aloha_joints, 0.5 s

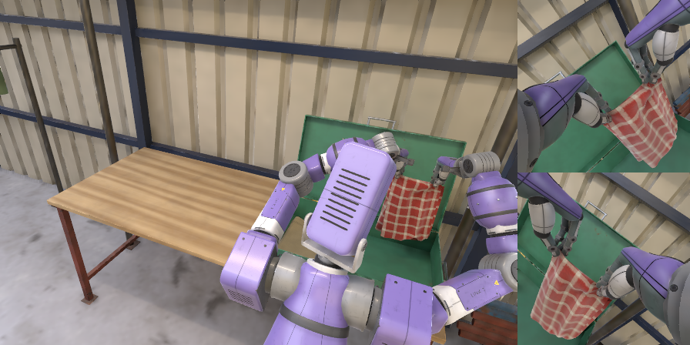R joints 139 52 -57 84 80 -79 16, 630 -257 400, 29 14 -95, 91 26 32, 0, tips 13 37 125, 21 48 125, 3 51 126, -13 47 122. L joints 150 1 -73 66 63 -78 52, 630 -135 400, 29 -14 -95, -91 26 -32, 0, tips 17 -38 125, 23 -53 126, 4 -51 125, -12 -47 121. Torso joints 263. Base. Camera -517 -57 947, 81 33 -48, 39 -92 4
[2.615, 0.019, -1.269, 1.158, 1.105, -1.359, 0.907, 0.00, 0.017, -0.038, 0.125, 0.023, -0.053, 0.126, 0.004, -0.051, 0.125, -0.012, -0.047, 0.121, 2.419, 0.910, -0.991, 1.463, 1.404, -1.383, 0.276, 0.00, 0.013, 0.037, 0.125, 0.021, 0.048, 0.125, 0.003, 0.051, 0.126, -0.013, 0.047, 0.122, 0.263, 0.000, 0.000, 0.000]

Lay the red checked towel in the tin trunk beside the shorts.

[2.564, 0.005, -1.336, 1.071, 1.020, -1.199, 0.864, 0.00, 0.017, -0.058, 0.117, 0.020, -0.040, 0.121, 0.005, -0.046, 0.123, -0.012, -0.048, 0.121, 2.339, 0.870, -0.998, 1.399, 1.317, -1.212, 0.227, 0.00, 0.017, 0.059, 0.118, 0.020, 0.037, 0.120, 0.004, 0.044, 0.123, -0.013, 0.047, 0.122, 0.264, 0.000, 0.000, 0.000]
